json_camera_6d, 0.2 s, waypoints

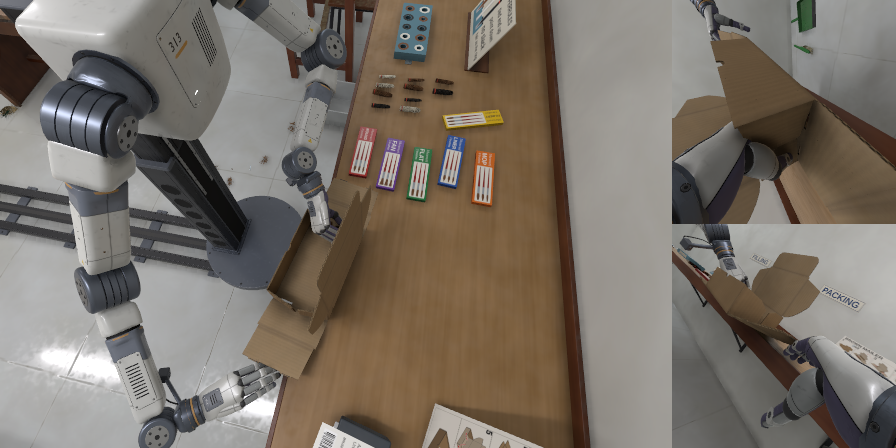R -186 360 819, 60 4 80, 65 -60 -46, 96, tips 15 -9 124, 21 102 125, 4 102 125, -13 103 122, -28 101 104. L 27 21 926, 82 39 41, 33 -92 21, 0, tips 16 -44 122, 20 -57 125, 4 -55 124, -13 -52 122, -27 -53 109. Base. Camera 1676, -3 -42 -90
{"right": {"position": [-0.186, 0.360, 0.819], "rotation": [-0.456, -0.800, 0.390, 0.653, -0.598, -0.464], "gripper": 0.096, "thumb": [0.015, -0.009, 0.124], "index": [0.021, 0.102, 0.125], "middle": [0.004, 0.102, 0.125], "ring": [-0.013, 0.103, 0.122], "little": [-0.028, 0.101, 0.104]}, "left": {"position": [0.027, 0.021, 0.926], "rotation": [-0.463, 0.041, 0.885, 0.326, -0.921, 0.213], "gripper": 0.000, "thumb": [0.016, -0.044, 0.122], "index": [0.020, -0.057, 0.125], "middle": [0.004, -0.055, 0.124], "ring": [-0.013, -0.052, 0.122], "little": [-0.027, -0.053, 0.109]}, "base": [0.000, 0.000, 0.000]}

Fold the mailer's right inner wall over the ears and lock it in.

{"right": {"position": [-0.178, 0.330, 0.775], "rotation": [-0.573, -0.722, 0.387, 0.626, -0.691, -0.362], "gripper": 0.093, "thumb": [0.015, -0.007, 0.124], "index": [0.021, 0.101, 0.125], "middle": [0.004, 0.100, 0.125], "ring": [-0.013, 0.102, 0.122], "little": [-0.028, 0.102, 0.104]}, "left": {"position": [0.028, 0.021, 0.929], "rotation": [-0.446, 0.045, 0.894, 0.323, -0.923, 0.208], "gripper": 0.000, "thumb": [0.016, -0.068, 0.109], "index": [0.020, -0.034, 0.114], "middle": [0.004, -0.054, 0.123], "ring": [-0.012, -0.050, 0.121], "little": [-0.027, -0.054, 0.109]}, "base": [0.000, 0.000, 0.000]}
